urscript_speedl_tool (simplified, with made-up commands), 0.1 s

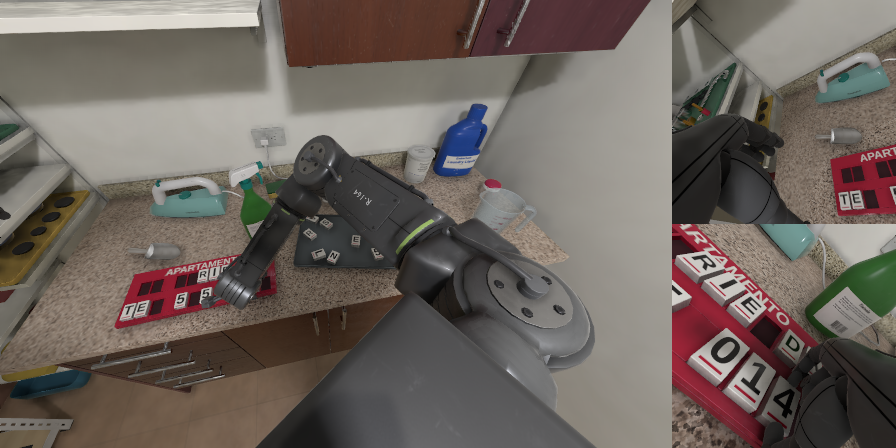R -233 599 299, 0 100 0, -25 0 97, 23, tips 14 15 90, 14 63 92, 5 37 53, -9 36 47, -18 35 42. L -450 229 184, 0 100 0, 66 0 -75, 81, tips 13 10 103, 18 -89 104, 3 -90 105, -11 -90 102, -24 -88 86. Base. Head -41 48. Camera 1524, 0 74 67, 100 0 0

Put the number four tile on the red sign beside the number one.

right: speedl(in_tool([0.001, 0.003, -0.009, 0.00, 0.00, 0.00]), a=5)
right: rq_move(188)
right: set_thumb([0.001, -0.050, 0.011])
right: set_index([0.000, 0.050, 0.010])
right: set_middle([0.000, 0.000, 0.000])
right: set_ring([0.000, 0.000, 0.000])
right: set_little([0.000, 0.000, 0.000])
left: speedl(in_tool([0.000, -0.006, 0.002, 0.00, 0.00, 0.00]), a=5)
left: rq_move(0)
left: set_thumb([0.000, 0.000, 0.000])
left: set_index([0.000, 0.000, 0.000])
left: set_middle([0.000, 0.000, 0.000])
left: set_ring([0.000, 0.000, 0.000])
left: set_little([0.000, 0.000, 0.000])
set_base([0.000, 0.000, 0.00])
set_head([0.00, 0.00])
